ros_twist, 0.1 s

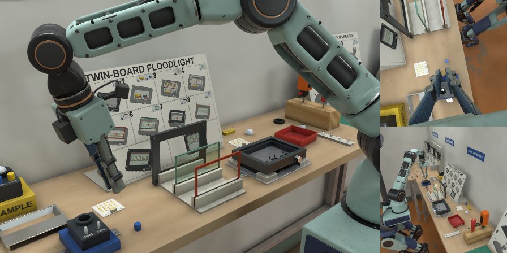R 373 410 128, 1 -31 -95, -100 -6 1, 13. Base. Camera -226 703 483, 73 -59 -35, -63 -77 0

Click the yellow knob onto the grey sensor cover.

twist: {linear: {x: -0.048, y: 0.155, z: -0.066}, angular: {x: -0.03, y: 0.04, z: -0.24}}
gripper: {position: 0.000}
cmd_vel: {linear: {x: 0.000, y: 0.000}, angular: {z: 0.00}}
